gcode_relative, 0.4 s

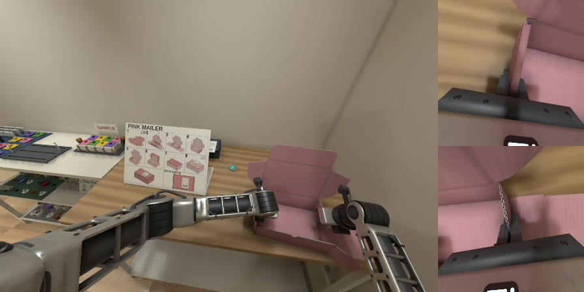R 501 -281 31, 43 6 -90, 13 -99 -1, 2. L 485 -45 21, 44 0 -90, 0 -100 0, 10. Base. Camera 121 23 573, 80 20 -57, 24 -97 0

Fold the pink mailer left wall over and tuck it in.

T1 G91 G1 X1.6 Y-1.3 Z3.0 A-0.3 B-0.6 C-0.5 S0.0
T2 G91 G1 X-0.1 Y0.3 Z14.7 A0.2 B0.2 C0.1 S8.6
